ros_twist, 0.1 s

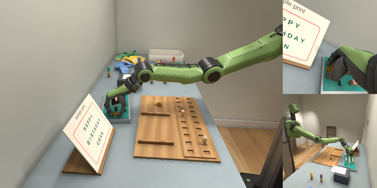R 698 -505 40, 11 4 -99, 64 -77 3, 23, tips 13 25 123, 24 62 125, 6 64 125, -10 43 56. Base. Camera 1045 160 482, -53 -73 -42, -81 58 3

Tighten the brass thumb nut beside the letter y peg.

twist: {linear: {x: 0.000, y: 0.000, z: 0.000}, angular: {x: 0.00, y: 0.00, z: 0.00}}
gripper: {position: 0.045}
thumb: {thumb_x: 0.005, thumb_y: -0.035, thumb_z: 0.003}
index: {index_x: 0.000, index_y: 0.025, index_z: 0.000}
middle: {middle_x: 0.000, middle_y: 0.044, middle_z: -0.001}
ring: {ring_x: 0.000, ring_y: -0.011, ring_z: 0.026}
cmd_vel: {linear: {x: 0.000, y: 0.000}, angular: {z: 0.00}}
